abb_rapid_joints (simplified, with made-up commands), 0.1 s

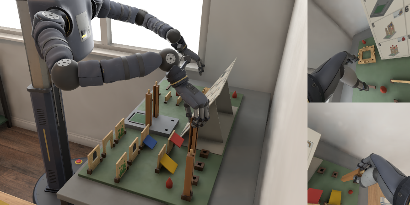R joints 70 57 -66 85 50 -71 52, 646 -406 240, 1 0 -100, 92 -40 0, 17, tips 15 31 124, 20 63 125, 4 63 126, -13 57 122, -28 59 109. L joints 63 47 -76 99 36 -72 72, 600 239 135, 0 -1 -100, -97 -26 0, 88, tips 15 5 125, 21 -97 127, 4 -99 125, -12 -100 122, -28 -100 105. Torso joints 763. Base. Camera 648 -1292 784, -14 87 -48, 99 17 2
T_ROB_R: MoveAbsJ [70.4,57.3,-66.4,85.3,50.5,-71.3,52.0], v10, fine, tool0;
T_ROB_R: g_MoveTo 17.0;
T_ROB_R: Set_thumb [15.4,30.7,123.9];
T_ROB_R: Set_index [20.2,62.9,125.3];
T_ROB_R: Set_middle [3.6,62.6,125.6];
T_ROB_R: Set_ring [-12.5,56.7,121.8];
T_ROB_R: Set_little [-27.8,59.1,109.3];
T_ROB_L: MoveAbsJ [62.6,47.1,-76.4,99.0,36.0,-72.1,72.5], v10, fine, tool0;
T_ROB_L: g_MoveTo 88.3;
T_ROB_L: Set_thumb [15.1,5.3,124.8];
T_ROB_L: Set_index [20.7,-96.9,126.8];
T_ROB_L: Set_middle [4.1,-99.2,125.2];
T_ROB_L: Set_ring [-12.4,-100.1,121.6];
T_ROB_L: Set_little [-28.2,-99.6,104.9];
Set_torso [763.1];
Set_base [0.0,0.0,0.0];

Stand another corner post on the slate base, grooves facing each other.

T_ROB_R: MoveAbsJ [73.5,53.6,-68.7,90.3,46.3,-82.9,66.7], v300, fine, tool0;
T_ROB_R: g_MoveTo 2.1;
T_ROB_R: Set_thumb [17.0,45.3,119.5];
T_ROB_R: Set_index [20.0,53.4,122.4];
T_ROB_R: Set_middle [4.0,56.3,123.4];
T_ROB_R: Set_ring [-12.5,56.6,121.8];
T_ROB_R: Set_little [-27.4,59.5,109.3];
T_ROB_L: MoveAbsJ [62.6,47.1,-76.4,99.1,36.0,-72.2,72.4], v10, fine, tool0;
T_ROB_L: g_MoveTo 88.5;
T_ROB_L: Set_thumb [15.3,5.5,124.7];
T_ROB_L: Set_index [20.8,-101.4,125.0];
T_ROB_L: Set_middle [4.1,-99.8,125.2];
T_ROB_L: Set_ring [-12.5,-100.8,121.6];
T_ROB_L: Set_little [-28.2,-100.1,104.5];
Set_torso [762.3];
